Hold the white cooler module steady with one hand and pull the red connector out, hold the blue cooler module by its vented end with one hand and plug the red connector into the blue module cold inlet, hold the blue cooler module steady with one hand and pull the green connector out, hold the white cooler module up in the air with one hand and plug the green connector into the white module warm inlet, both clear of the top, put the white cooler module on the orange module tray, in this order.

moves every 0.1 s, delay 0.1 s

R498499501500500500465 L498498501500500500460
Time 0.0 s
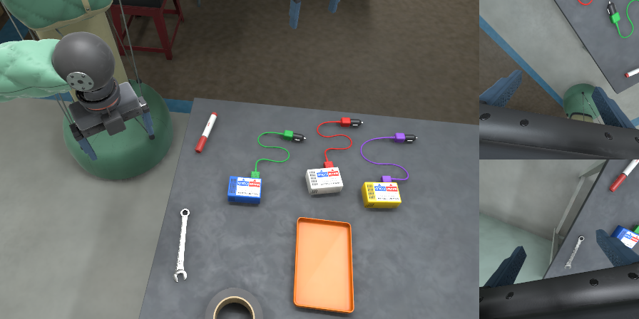C557 R441653357500600500586500552110e315612359 L546647448500600500414500448110e540609574

R500498501500501500500 L499498499500500500460
R503498501501503500500 L499498497500501500460
R514499502504508502500 L500499491499502499464
R527501503507516503500 L502500483497503498500
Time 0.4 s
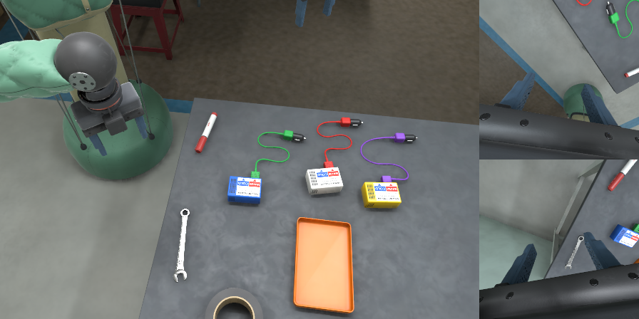C557 R442653357499600502588500548075e315612360 L546647447500600500414500449063e540608573

R541504506511524504500 L504505474496505498500
R552509507514529504500 L505511467495507497500
R558515507515532502500 L505517463495507497500
R561519508516534500500 L505522462494507497500e502505467
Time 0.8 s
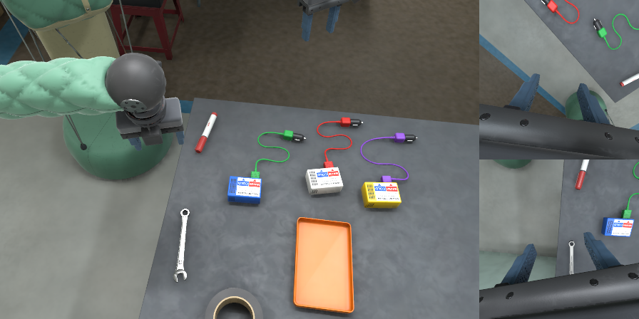C557 R463657359497598521599500512075e335615363 L548651434503600494410500457060e541609566

R562520508516535497500 L504525462494508497500e501506468
R562520507515534495500 L504525464494508497500e500508469
R564521506515535493500 L504527463494507498500
R565520505514535491500e540527520 L505526462493507498500
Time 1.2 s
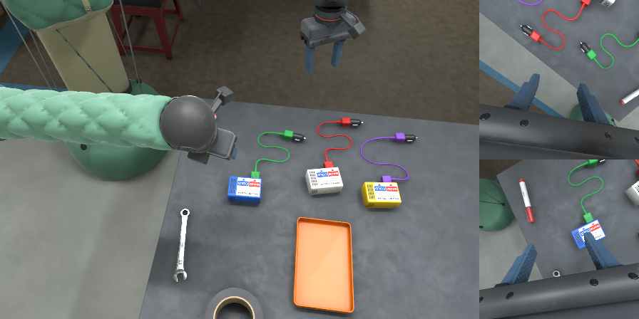C557 R491666362517590541592501460075e356626370 L551663418505599485405500467060e541611554

R565520504512535489500e535526519 L505526462493508498500
R565520503511535488500 L504526463494508498500
R566520501510535486500 L504526462493507498500
R564519499507534484500 L505525462493507498500
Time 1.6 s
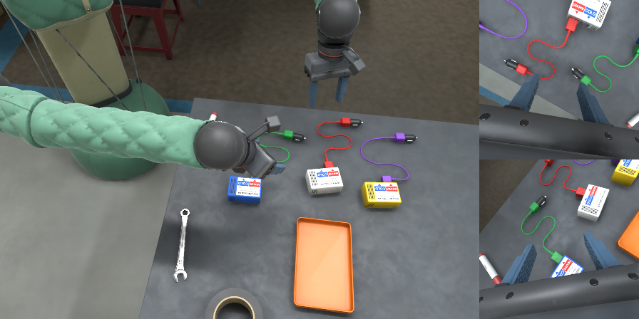C557 R521676363551577539560501420075e369637377 L554675401505597476402500478060e541616542

R559519499505533484500 L504526465494507498500
R552518499503529486500 L503527470495506499500
R537516498502521489500 L502524478496504499500e495515472
R520513499500513493500 L501519487497503499500
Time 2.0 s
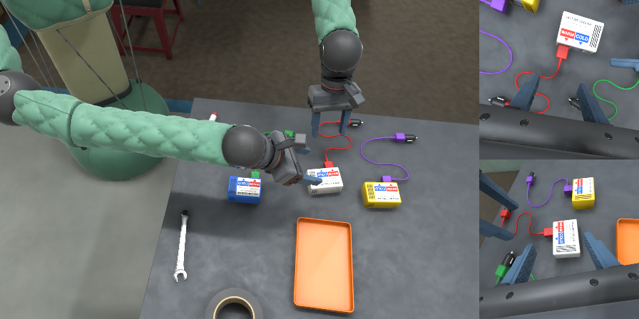C557 R546686363577561516519501402075e378646384 L556688386503595468401500488060e539623531

R507509499499507496500 L500511495
R501502500 L499504499
L498501500
hold
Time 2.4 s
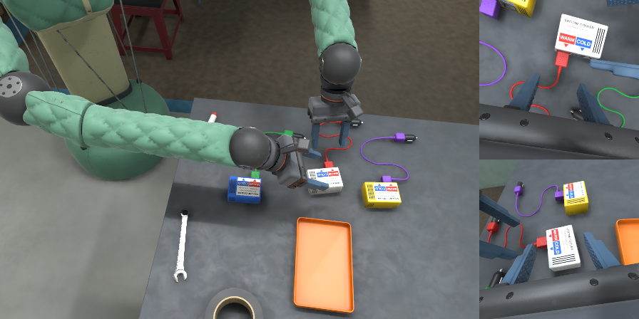C557 R550690362581557509510501401075e381649386 L557693384504594466401500490060e539625528

R498498500
hold
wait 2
L498497501
L497496501
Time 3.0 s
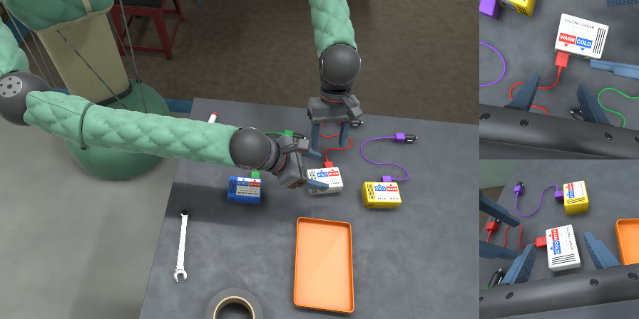C557 R550690362581557509510500401075e381649386 L557693383504594466401500490060e538625528

R498497501 L497496501
hold
hold
R498499501 L499499500500500500460
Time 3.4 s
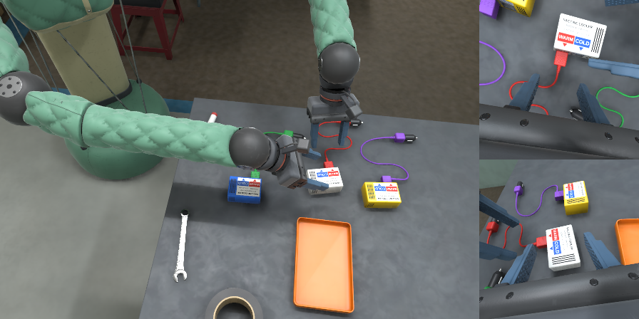C557 R550690362581557509510500401075e381649386 L556693384504594466401500490060e539625528

R498503501 L499501499500500500460
R499511501 L500506498499499500464
R499517501 L501511496
R498521502 L501516494500500500500
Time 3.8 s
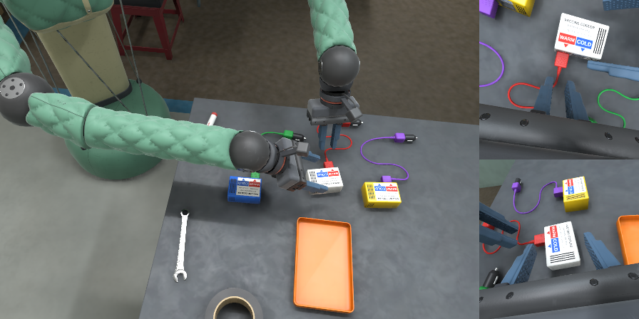C557 R550694362581557509510500401075e381651387 L557695383504594466401500489018e538626528

R498519502 L500517493
R498512501 L499515495
R498505501 L499511496
L499506498
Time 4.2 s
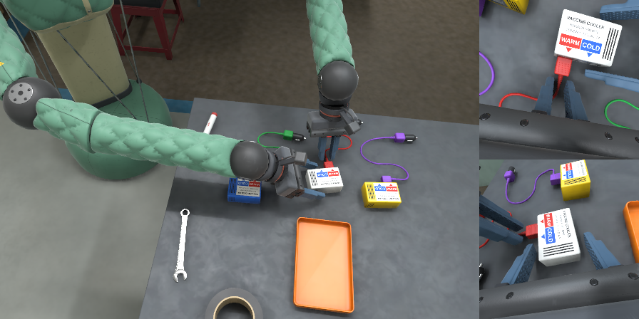C557 R550702362581557509510500401075e382656389 L557703380503594466401500489018e537630524

L498502499
hold
L499499500
hold
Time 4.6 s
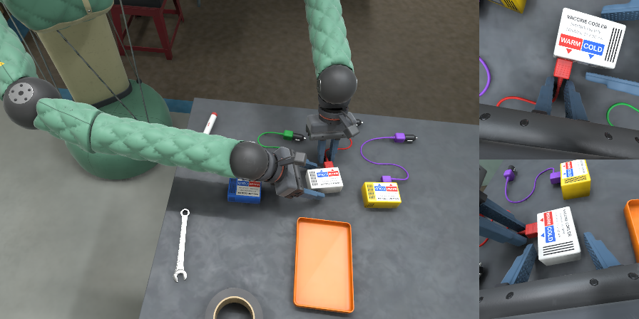C557 R550703362581557509510500401075e382656389 L557705379503594466401500489018e537631523

hold
R498497501500500500460 L498497501500500500482
R498497501499500500460
R498497501499500499460
R498497501500500499460 L499498500
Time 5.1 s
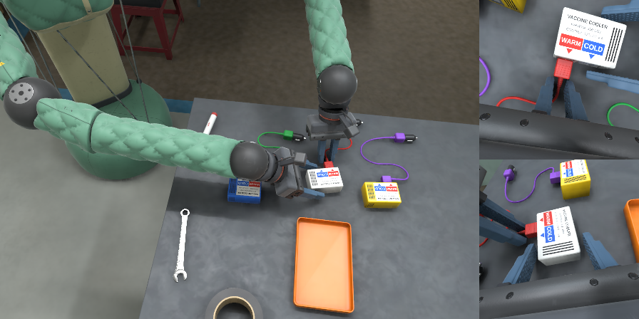C557 R550703362581558508510500401060e382656389 L557705379503594466401500489012e537631523

R498497501500500500490
R498497501500500500490
R498497501500500500490
hold
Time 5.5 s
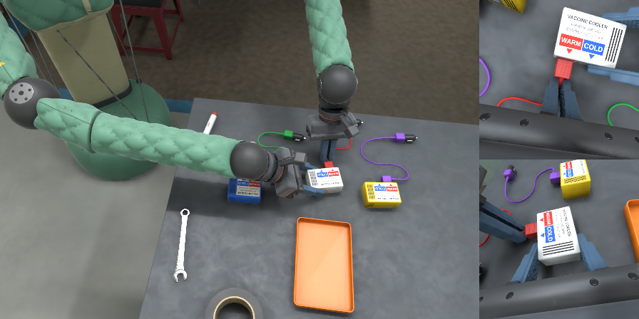C557 R550703362581557508510500401054e382657389 L557705379503594466401500489005e537631523

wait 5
R497495502
R496495502
hold
R497495502
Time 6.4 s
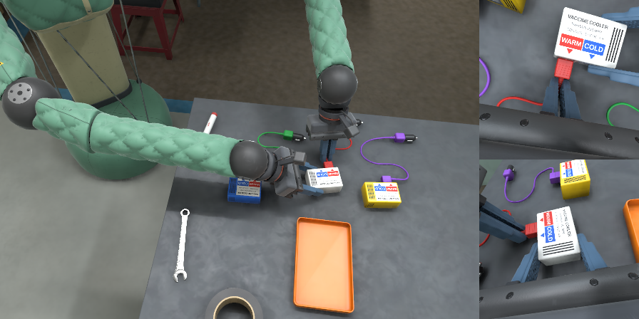C557 R550702362581558508510500400054e382656389 L557705379503594466401499490005e537631523

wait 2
L499499503
L499499505
L499499507e499501495
L499499509e499501497
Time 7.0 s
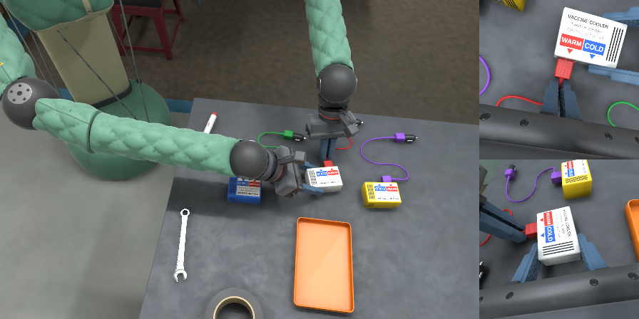C557 R550702363581558509511500401054e382656389 L557705380503594465401499489005e537631524

L498498511
L498498512
L499500513
L500499511
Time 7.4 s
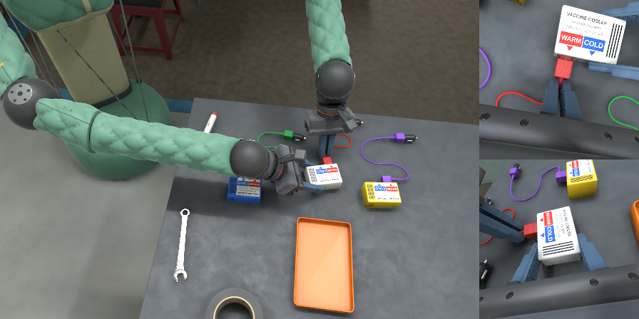C557 R550702364581558511513500401054e382657389 L557704383503594465401500489005e538630527

L498498506
L498498503
hold
hold
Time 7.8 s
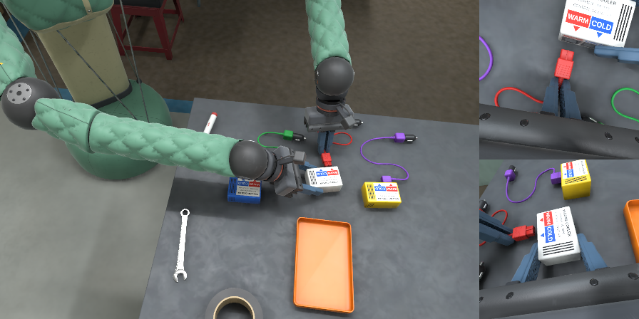C557 R550702362581558509511500401054e381656389 L557705386503594466401500489005e539630530

hold
R498497501500500499520 L499496501
L499494501
L498488501
R498496501 L498482500
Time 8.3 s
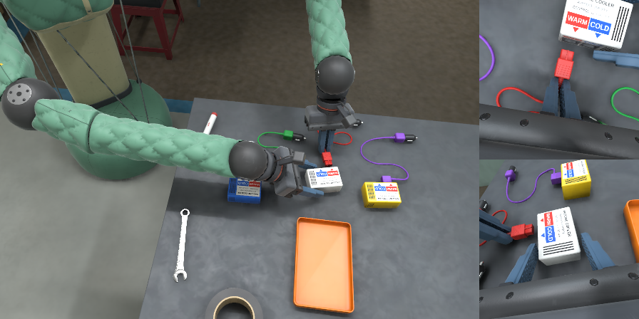C557 R550702362582557509511500401075e381657389 L557704386503594466401500489005e539630530

R498492501 L499478500
R498485501 L499477500
R498473501 L499481501
R498465501 L498487501
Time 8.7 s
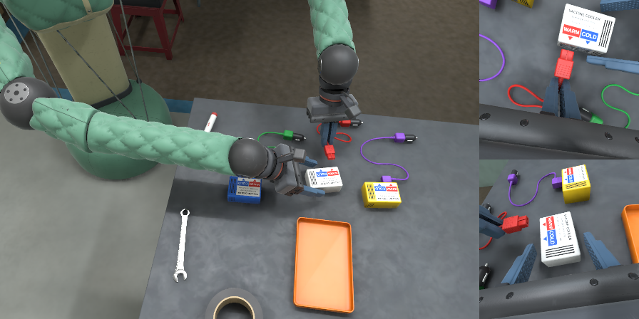C557 R550698363582557509511500401074e381655388 L557695386503594466401500489005e539627531

R495469500500500501500 L495492500
R491480499500501502500 L491495499e498500489
R480490498500502504500 L480497497500502500500e498499488
R467497497500503507500 L469498496500504500500
